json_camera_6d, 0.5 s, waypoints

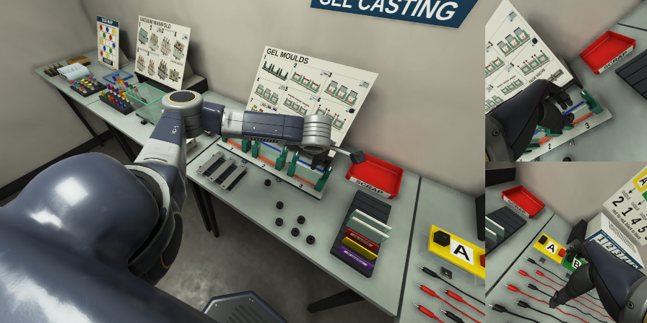R 540 243 337, 0 66 75, 60 -60 53, 96, tips 15 -12 123, 21 106 124, 4 106 125, -13 107 122, -28 104 102. L 240 6 636, 1 64 77, -60 62 -51, 13, tips 15 -33 125, 24 -61 125, 7 -61 125, -10 -41 64, -22 -40 58. Base. Head 37 49. Camera 618, 0 -66 -75
{"right": {"position": [0.540, 0.243, 0.337], "rotation": [-0.797, -0.451, 0.401, 0.604, -0.599, 0.526], "gripper": 0.096, "thumb": [0.015, -0.012, 0.123], "index": [0.021, 0.106, 0.124], "middle": [0.004, 0.106, 0.125], "ring": [-0.013, 0.107, 0.122], "little": [-0.028, 0.104, 0.102]}, "left": {"position": [0.240, 0.006, 0.636], "rotation": [0.800, 0.458, -0.387, -0.599, 0.618, -0.509], "gripper": 0.013, "thumb": [0.015, -0.033, 0.125], "index": [0.024, -0.061, 0.125], "middle": [0.007, -0.061, 0.125], "ring": [-0.010, -0.041, 0.064], "little": [-0.022, -0.040, 0.058]}, "base": [0.000, 0.000, 0.000], "head": [0.647, 0.850]}

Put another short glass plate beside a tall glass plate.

{"right": {"position": [0.541, 0.243, 0.337], "rotation": [-0.797, -0.451, 0.401, 0.604, -0.599, 0.526], "gripper": 0.096, "thumb": [0.015, -0.012, 0.123], "index": [0.021, 0.106, 0.124], "middle": [0.004, 0.106, 0.125], "ring": [-0.013, 0.107, 0.122], "little": [-0.028, 0.104, 0.102]}, "left": {"position": [0.368, 0.131, 0.550], "rotation": [0.795, 0.458, -0.398, -0.607, 0.604, -0.516], "gripper": 0.013, "thumb": [0.015, -0.032, 0.125], "index": [0.024, -0.061, 0.125], "middle": [0.007, -0.061, 0.125], "ring": [-0.010, -0.041, 0.065], "little": [-0.021, -0.039, 0.060]}, "base": [0.000, 0.000, 0.000], "head": [0.647, 0.850]}
